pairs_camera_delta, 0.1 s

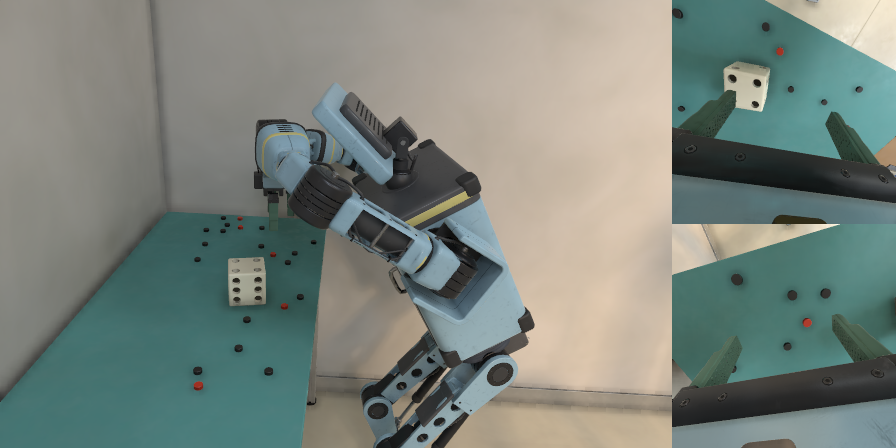R -140 -54 1744, -2 96 28, -5 28 -96, 110. L -158 -19 1333, -5 92 39, 14 39 -91, 110. Base. Camera 786, 5 -92 -39

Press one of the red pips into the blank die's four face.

R: position x=-11 y=+29 z=-13 rotation rx=+2.2 ry=-3.8 rz=-1.1 | L: position x=+0 y=+0 z=+0
